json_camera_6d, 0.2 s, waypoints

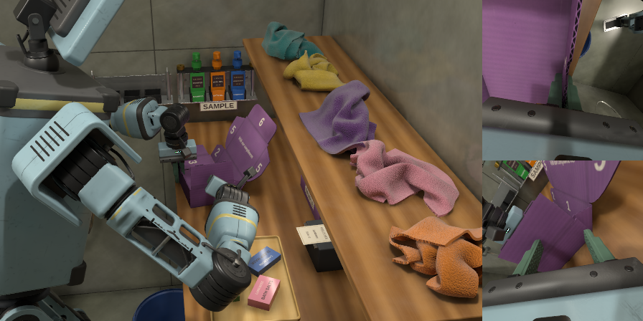R -50 73 1567, -13 -15 98, 85 49 19, 71. L -192 55 1718, 1 86 50, -98 11 -17, 5. Base. Camera 937, 1 -86 -51
{"right": {"position": [-0.050, 0.073, 1.567], "rotation": [0.509, -0.859, -0.059, 0.850, 0.492, 0.187], "gripper": 0.071}, "left": {"position": [-0.192, 0.055, 1.718], "rotation": [0.202, 0.492, -0.847, -0.979, 0.107, -0.171], "gripper": 0.005}, "base": [0.000, 0.000, 0.000]}

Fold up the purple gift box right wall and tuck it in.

{"right": {"position": [-0.050, 0.073, 1.568], "rotation": [0.510, -0.858, -0.060, 0.850, 0.493, 0.185], "gripper": 0.071}, "left": {"position": [-0.193, 0.062, 1.722], "rotation": [0.190, 0.487, -0.852, -0.982, 0.093, -0.165], "gripper": 0.000}, "base": [0.000, 0.000, 0.000]}
